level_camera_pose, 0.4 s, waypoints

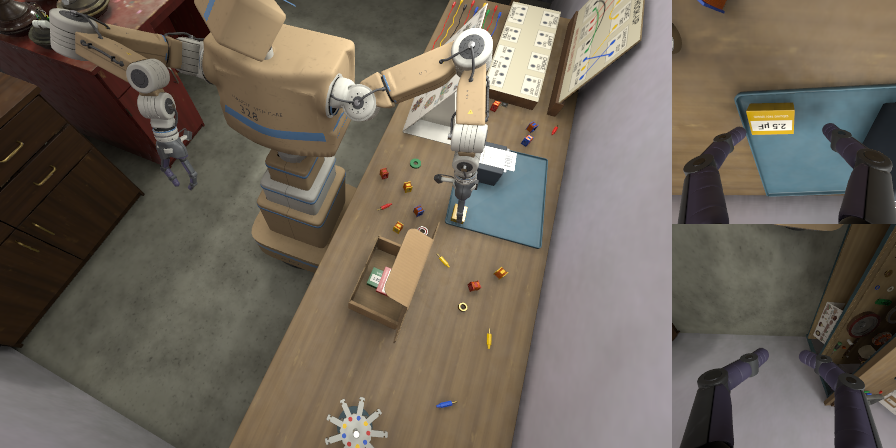R -483 829 543, -3 91 -42, 94 -11 -32, 35, tips 0 -26 146, 0 25 147. L 382 941 518, 24 97 -8, 33 0 94, 90, tips 0 53 146, 0 -53 147. Base. Camera 1785, -2 90 44, 100 3 0
R379707386497591458594489468035t500500500i500500500 L596735380524597492533500594090t500500500i500500500 B500500500

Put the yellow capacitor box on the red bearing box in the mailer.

Rt500501500 L595738380524597491535500594090t500501500
